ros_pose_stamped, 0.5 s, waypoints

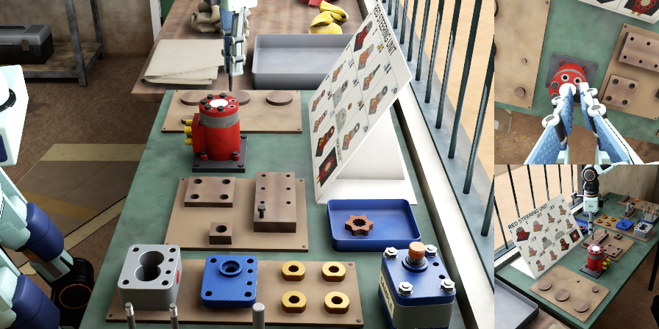R 515 33 1039, -1 1 -100, 27 -96 -1, 12. Base. Camera 314 -1095 1527, 16 83 -53, 98 -21 -2
pose: {position: {x: 0.5153, y: 0.0330, z: 1.0391}, orientation: {x: -0.991, y: -0.136, z: 0.003, w: 0.004}}
gripper: {position: 0.0118}
base: {forward: 0.0000, left: 0.0000, turn_left: 0.000}

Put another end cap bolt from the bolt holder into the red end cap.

pose: {position: {x: 0.5159, y: 0.0333, z: 1.0062}, orientation: {x: -0.991, y: -0.135, z: 0.003, w: 0.003}}
gripper: {position: 0.0075}
base: {forward: 0.0005, left: -0.0006, turn_left: 0.000}
